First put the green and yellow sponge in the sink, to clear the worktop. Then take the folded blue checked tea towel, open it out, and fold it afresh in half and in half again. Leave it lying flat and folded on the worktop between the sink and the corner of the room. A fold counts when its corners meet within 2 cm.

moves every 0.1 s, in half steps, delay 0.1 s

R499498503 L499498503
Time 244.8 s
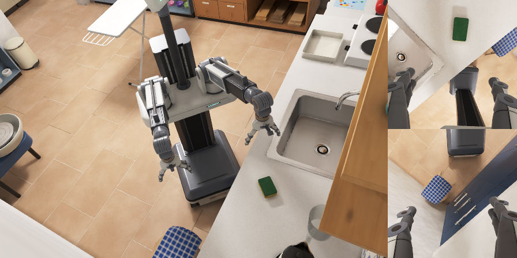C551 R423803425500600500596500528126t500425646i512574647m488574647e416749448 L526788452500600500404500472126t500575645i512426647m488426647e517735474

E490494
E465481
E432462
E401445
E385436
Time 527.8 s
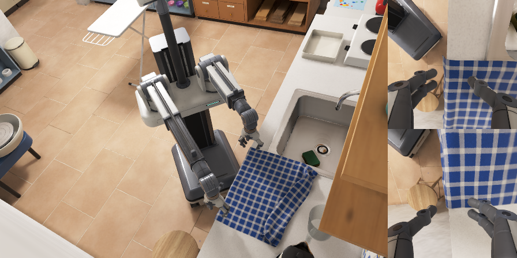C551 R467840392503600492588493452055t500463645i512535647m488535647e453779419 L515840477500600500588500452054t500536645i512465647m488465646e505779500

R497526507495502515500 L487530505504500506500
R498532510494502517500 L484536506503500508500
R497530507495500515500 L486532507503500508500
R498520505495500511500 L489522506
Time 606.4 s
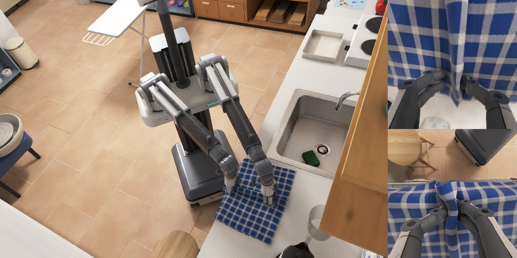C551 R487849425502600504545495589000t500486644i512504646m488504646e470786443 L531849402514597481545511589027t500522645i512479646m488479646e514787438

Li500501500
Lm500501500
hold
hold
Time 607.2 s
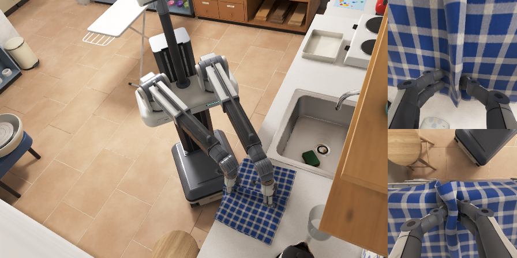C551 R487849425502600504545495589000t500486644i512504646m488504646e470786443 L531849403514597481545511589027t500522645i512479646m488479647e514787439

hold
hold
L497498501503500499500
L496502498505500498500
L497508497506500496500
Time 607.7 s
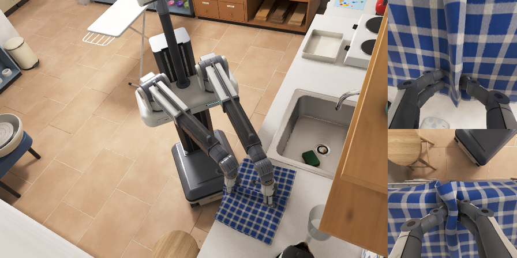C551 R487849425502600504545495589000t500486644i512504646m488504646e470786443 L531849403515597482545510589027t500522645i512479646m488479647e514787437

L499510497
L500508500
hold
L500506500
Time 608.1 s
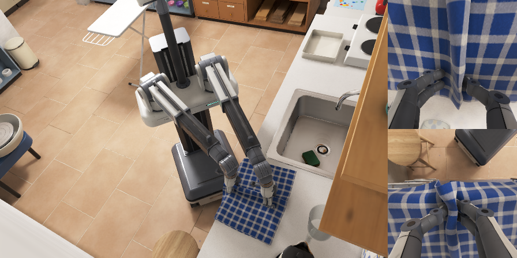C551 R487849425502600504545495589000t500486644i512504646m488504646e470786443 L530850402516597484545507589027t500522645i512479646m488479647e513788436

L500504500
hold
L500504500500500500500
Li500500501
hold
Lt500499501
Lt500495501i500505501m500506500
Lt500495500i500505500
L500504500t500494500i500506500
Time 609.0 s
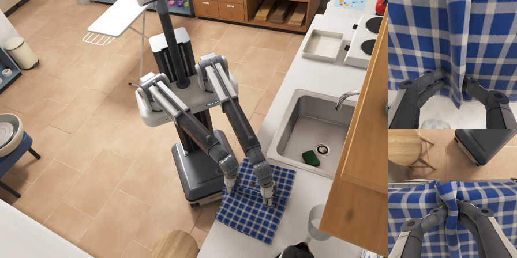C551 R487849425502600504545495589000t500486644i512504646m488504646e470786443 L530850402516597484546507589023t500521646i512480647m488481647e513788436

Lt500494500i500506500m500506500
L501502503t500494500i500505500m500506500
Lt500494500i500505500m500506500
Lt500494500i500505500m500506500
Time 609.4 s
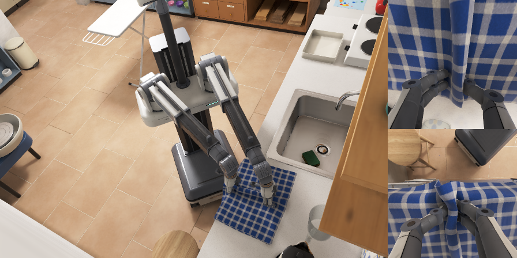C551 R487849425502600504545495589000t500486644i512504646m488504646e470786443 L530850402516597484546507589012t500515646i512485647m488486647e513788436

Lt500494500i500505500m500506500
L501504503t500494499i500505500m500506499
Lt500493499i500505500m500507499
L501504503t500495499i500501500m500507499
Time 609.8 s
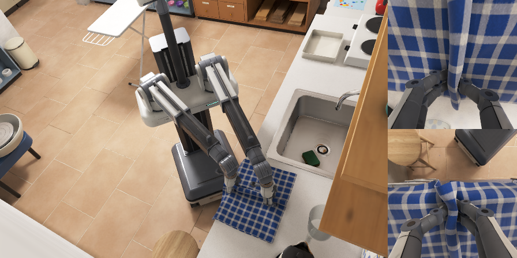C551 R487849425502600504545495589000t500486644i512504646m488504646e470786443 L530850402516597484545507589002t500509646i512490647m488492648e513788436

Lt500498499m500507499
L501502503t500490495i500506497m500509496
Lt500479488i500515493m500517491
Lt500469481i500523489m500524486
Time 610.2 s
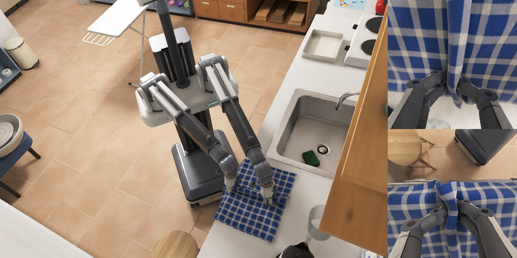C551 R487849425502600504545495589000t500486644i512504646m488504646e470786443 L530850402516597484545507589000t500509646i512491646m488493648e513788436

L499502502t500469480i500522489m500525485
Lt500470481
hold
Lm500524486
L501504503
hold
L499502502
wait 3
L501504503499500502500
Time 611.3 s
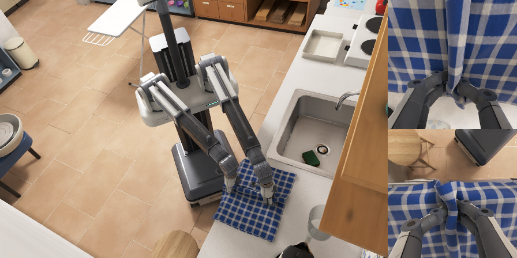C551 R487849425502600504545495589000t500486644i512504646m488504646e470786443 L530850402516597484545507589000t500506645i512493645m488494647e513788436

hold
L501502503497500501500
hold
hold
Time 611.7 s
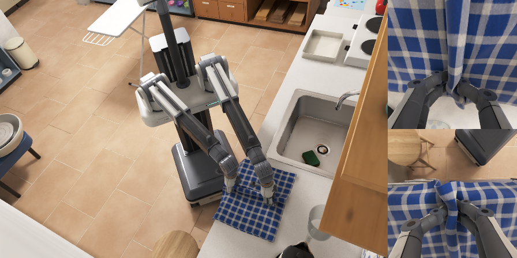C551 R487849425502600504545495589000t500486644i512504646m488504646e470786443 L530850402515597483545509589000t500506645i512493645m488494647e514788437

hold
L499504502
L499504502497500501500
hold
L501502503
hold
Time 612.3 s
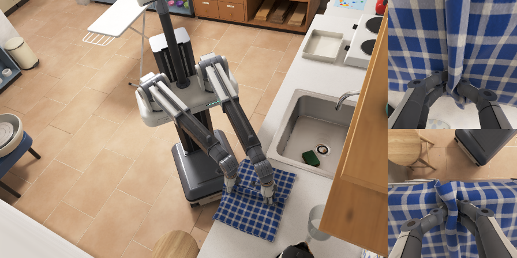C551 R487849425502600504545495589000t500486644i512504646m488504646e470786443 L530850402515597482545510589000t500506645i512493645m488494647e514788437

L499504502499500502500
hold
L499502502
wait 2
R503488499497500501500 L503490499497502501500
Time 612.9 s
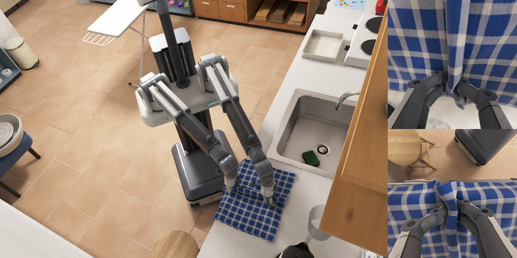C551 R487849425502600504545495589000t500486644i512504646m488504646e470786443 L530850402514597481545511589000t500506645i512493645m488494647e514788438

R505474498495502502500 L505474498492502503500
R510454498489504504500 L509452495489504506500
R512438497487504505500 L511438496486504507500
R512430492487504505500 L512432492485504509500
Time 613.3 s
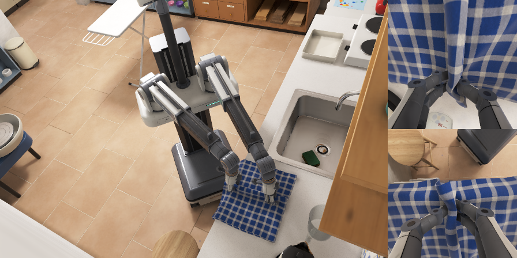C551 R489841424500600498547502588000t500486644i512503646m488504646e473780445 L532842401510596475547518587000t500506645i512493645m488494647e518782440

R512432488487502505500 L511432490483504510500
R511434485487500505500 L511434485479502513500
R512434483487500505500 L511434485478500514500
R510436483487500505500 L510434483478502514500
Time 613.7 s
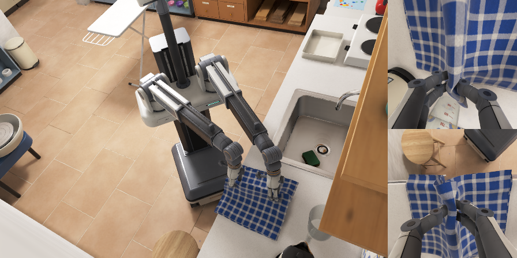C551 R491828421496599489548512587000t500486644i512503646m488504646e477769447 L534829397502592462545533583000t500506645i512493645m488494647e524772445

R509436480487500505500 L509436480477502512500
R506438476487500505500 L508438477477500512500
R503440473487500505500 L503438473478500514500
R500442471486500507500 L499442469478500514500
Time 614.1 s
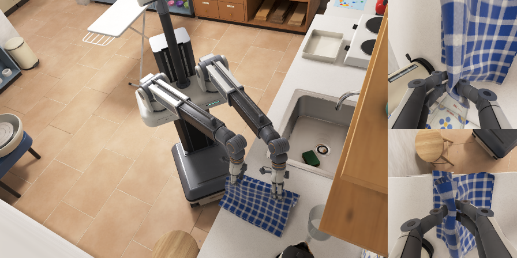C551 R493817416493598481547520586000t500486644i512503645m488504646e480761447 L536818393495586449543548577000t500506645i512493645m488494647e528767447

R495444467486500507500 L496444465477502512500
R493450466488500508500 L491450465480500511500
R491456467488500508500 L492456470483500510500
R494466475490500507500 L492466474486500507500
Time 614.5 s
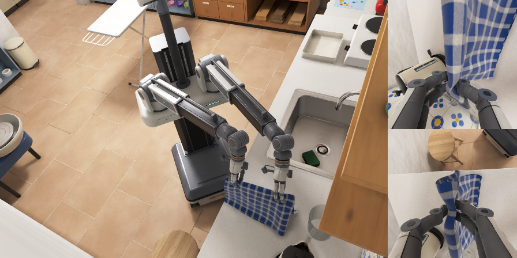C551 R492806408488595471545531583000t500486644i512503645m488504646e483752444 L535806384487576437537563568000t500506645i512493645m488494647e532761446

R494474484492500503500 L495474482489500504500
R496484494 L495484491
L498492499497500501500
R499498502
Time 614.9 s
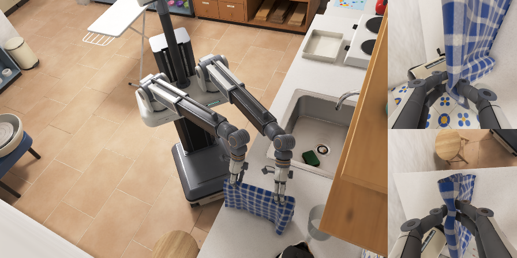C551 R492802406486594468545534582000t500486644i512503645m488504646e483750444 L534803381485573433536567565000t500506645i512493645m488494647e532760445

hold
hold
hold
hold
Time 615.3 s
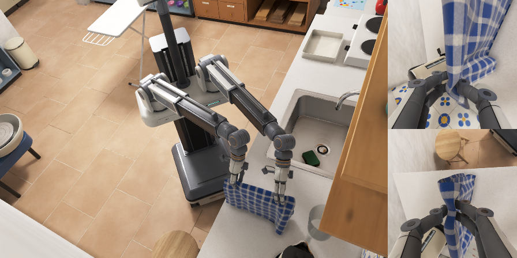C551 R492803406486594468545534582000t500486644i512503645m488504646e483750444 L534803382485573433536567565000t500506645i512493645m488494647e533760446

R496492498 L495490498501502494500
R494486495503502499500 L492484494502502486500
R489480491502502495500 L489478491506502476500
R488476488501502492500 L488474488507502470500
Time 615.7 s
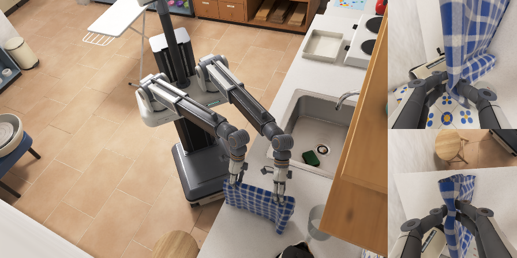C551 R491801404487594470546533582000t500486644i512503645m488504646e482748442 L533801380491575435543562566000t500506645i512493645m488494647e529757443

R488476488497502492500 L489474486506502468500
R490478489497502492500 L488476488502502470500
R493482492 L491480491499502478500
R494486495501500498500 L494486495498500484500
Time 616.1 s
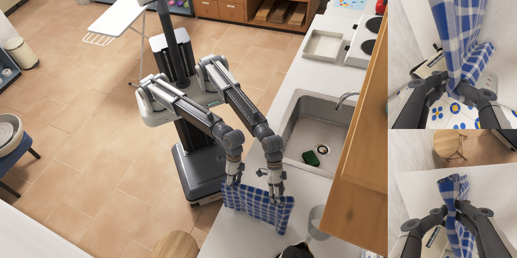C551 R489797402492595469549531582000t500486644i512503645m488504646e479745440 L532797378504577437554551567000t500506645i512493645m488494647e522753440

R496492498 L496492498500500491500
hold
L499496502
hold
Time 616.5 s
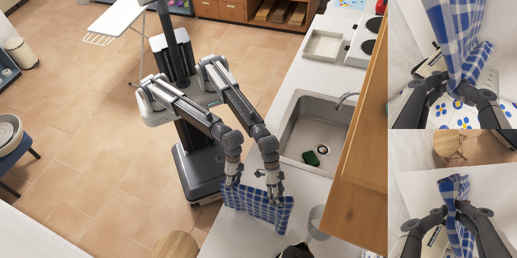C551 R489796401492595469549531582000t500486644i512503645m488504646e478744439 L531796377508577437557549566000t500506645i512493645m488494647e518752440

hold
R504500500496500500500 L504500500496502505500
R510502498493500501500 L510504498491506511500
R515506496489498504500 L517510497484510517500
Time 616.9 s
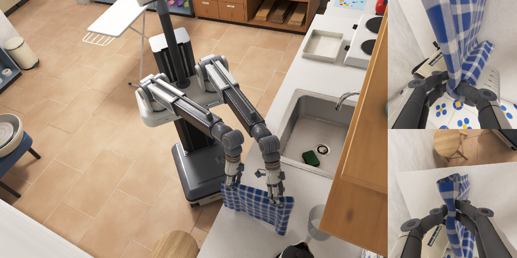C551 R489797401492594468549532581000t500486644i512503645m488504646e478744439 L532796377506576435556551565000t500506645i512493645m488494647e519753440

R518508495489498506500 L521512496479512521500
R517512497488498508500 L521514498479512523500
R513512501492498507500 L516514503481510522500
R503514517499500506500 L504516515491508516500
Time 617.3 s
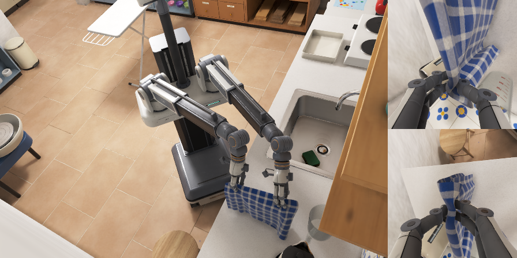C551 R493799399488591461546540579000t500486644i512503645m488504646e483748442 L536799375490566426552567553000t500506645i512493645m488494647e530760444

R494518528507500503500 L494518528501504507500
R487520534510500502500 L489520535508500501500
R485518535509500500500 L486518536511500500500
R487516538507502499500 L487518538510500502500
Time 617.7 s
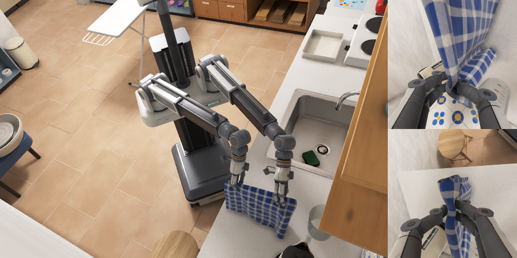C551 R492804405486592465545538581000t500486644i512503645m488504646e484751444 L535804381485566427549569552000t500506645i512493645m488494647e533764448

R491514540507502499500 L491516540508498501500
R493514541506500501500 L493514541506496501500
R495514540504500500500 L494514539507496503500
R496512538504500500500 L494514537507498503500
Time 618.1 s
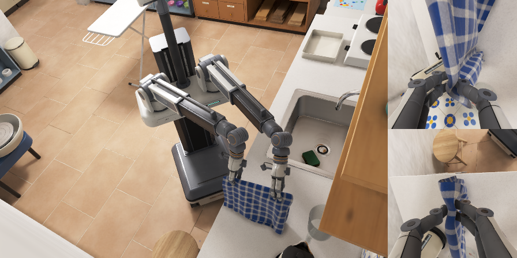C551 R490807412486594469545534583000t500486644i512503645m488504646e482753449 L533808389485570430548567557000t500506645i512493645m488494647e531766453

R495510535505500498500 L496512533505498502500
R495508526 L495508526504498500500
R495506520503502499500 L495504520504498500500
L497500512
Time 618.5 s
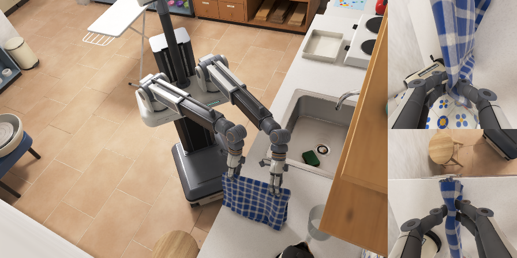C551 R490810419487595472546531583000t500486644i512503645m488504646e480755454 L533811395485573433546565560000t500506645i512493645m488494647e530767458

R498498505
hold
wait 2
R502504510 L502504510
R509512519 L507510518
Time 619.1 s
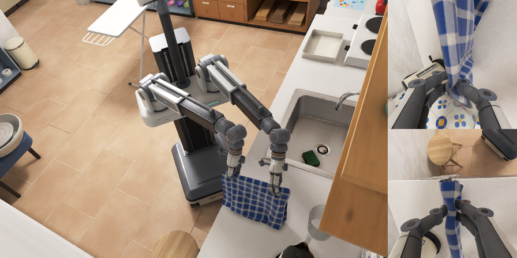C551 R490810419487595472546531583000t500486644i512503645m488504646e480756455 L533811395485573434546565561000t500506645i512493645m488494647e530768459

R516520529 L516520529
R519524535497500501500 L521526536
R521528540 L524530539
R523530541 L521528540
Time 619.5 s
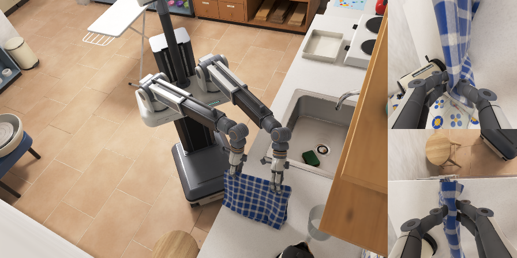C551 R492814424486595472546531583000t500486644i512503645m488504646e483760459 L536815400485573433546565561000t500506645i512493645m488494647e532771463

R524532539 L522530538
R523532537 L523532537
R525532537497498501500 L526532536
R526532536 L526532536
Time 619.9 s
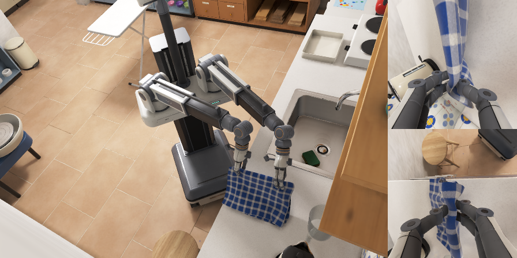C551 R498821432486595471546532583000t500486644i512503645m488504646e487766466 L540822408485573433545565561000t500506645i512493645m488494647e536777470

R527532534 L525532533
R526534531 L527532532
R526534529 L528534530
R527534527 L529534528
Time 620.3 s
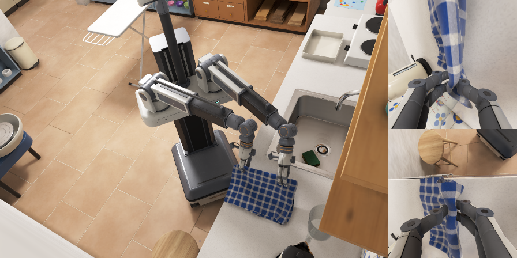C551 R504830439486594470545533583000t500486644i512503645m488504646e493774473 L547830415485573433545565561000t500506645i512493645m488494647e542784478

R525532527498500499500 L524532526
R524528524 L522528523
R517522521 L518520519
R511516514500500500500 L511514514
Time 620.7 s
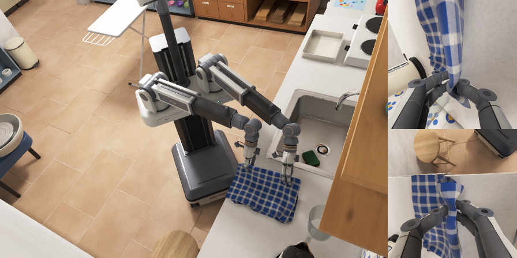C551 R509837444486594469545534582000t500486644i512503645m488504646e497779477 L552837420485573433545565561000t500506645i512493645m488494647e546790481

R505506509 L505506509
hold
hold
hold
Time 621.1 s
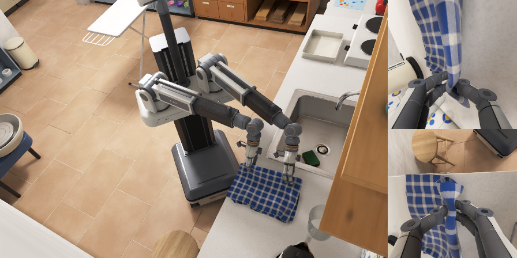C551 R511838446486594469545534582000t500486644i512503645m488504646e498780478 L553839421485573433545565561000t500506645i512493645m488494647e547791482

hold
hold
L497496501
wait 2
R505502504 L503500503
R513508506 L511506505
R520514509503500499500 L522514510
R527518512505500498500 L527518512499500502500
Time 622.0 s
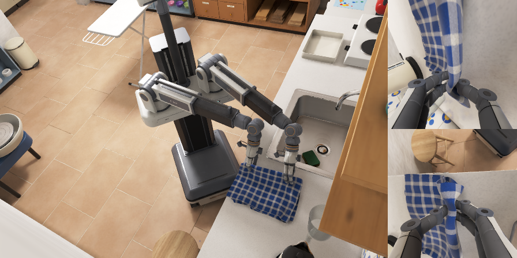C551 R512839446485594469545534582000t500486644i512503645m488504646e499781478 L555840422485573433546565561000t500506645i512493645m488494647e548791482

R532516512505500498500 L532516512
R535512509503500497500 L535510509500502500500
R539508506502500495500 L539506506500502500500
R540504505502500495500 L540502505
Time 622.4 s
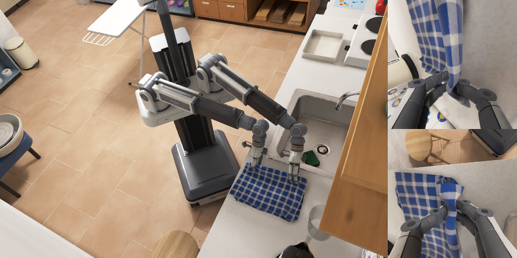C551 R519844448487595473546530584000t500486644i512503645m488504646e506784478 L562844424484573433546565561000t500506645i512493645m488494647e556795483

R536500503504500495500 L538500504
R531500503 L531500503500502500500
R524500504502498496500 L525498502
R516500503502498496500 L517498501
